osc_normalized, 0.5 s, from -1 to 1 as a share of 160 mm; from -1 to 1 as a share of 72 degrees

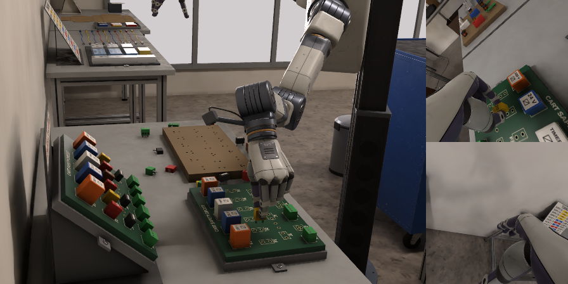R 614 -64 327, 0 0 -100, 100 0 0, 96, tips 15 -12 123, 21 106 124, 4 106 125, -13 107 122, -28 104 102. L 195 876 71, 0 -1 -100, 43 -90 1, 1, tips 15 -36 124, 16 -59 125, 7 -45 62, -10 -42 56, -22 -42 51. Base. Camera 149 1815 554, 14 -93 -35, -99 -17 4

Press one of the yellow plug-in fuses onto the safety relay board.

[0.000, 0.000, 0.000, 0.000, 0.000, 0.000, -1.00, 0.000, 0.000, 0.000, 0.000, 0.000, 0.000, 0.000, 0.000, 0.000, 0.000, 0.000, 0.000, 0.000, 0.000, 0.000, 0.005, 0.000, -0.038, 0.010, 0.000, 0.002, 1.00, 0.000, 0.000, 0.000, 0.000, 0.000, 0.000, 0.000, 0.000, 0.000, 0.000, 0.000, 0.000, 0.000, 0.000, 0.000, 0.000, 0.000, 0.000]
